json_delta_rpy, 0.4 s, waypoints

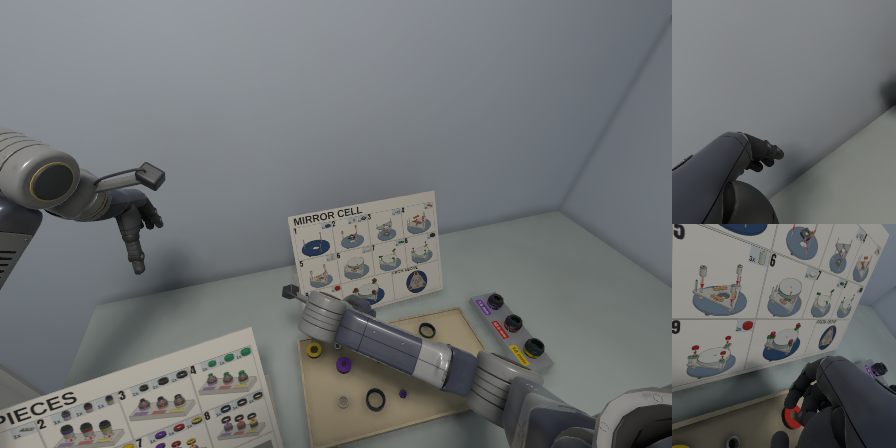R 486 -142 83, 0 -1 -100, 67 -75 0, 13, tips 17 27 106, 18 66 108, 7 43 74, -10 40 66, -21 39 59. L 568 211 364, 0 0 -100, -100 0 0, 96, tips 15 12 123, 21 -106 124, 4 -106 125, -13 -107 122, -28 -104 102. Base. Camera 118 -20 716, 75 -19 -63, -24 -97 0

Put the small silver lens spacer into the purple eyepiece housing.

{"right": {"position": {"x": 0.7, "y": 26.3, "z": -44.2}, "rotation": {"roll": 0.3, "pitch": -0.5, "yaw": 0.3}, "thumb": {"thumb_x": -0.1, "thumb_y": -0.2, "thumb_z": 0.1}, "index": {"index_x": -0.4, "index_y": 0.3, "index_z": -0.3}, "middle": {"middle_x": 0.0, "middle_y": 0.0, "middle_z": 0.1}, "ring": {"ring_x": -0.1, "ring_y": 0.0, "ring_z": 0.3}, "little": {"little_x": -0.2, "little_y": 0.4, "little_z": -0.2}}, "left": {"position": {"x": -0.2, "y": 0.2, "z": -0.1}, "rotation": {"roll": 0.0, "pitch": -0.1, "yaw": 0.0}}, "base": {"forward": 0.0, "left": 0.1, "turn_left": 0.0}}
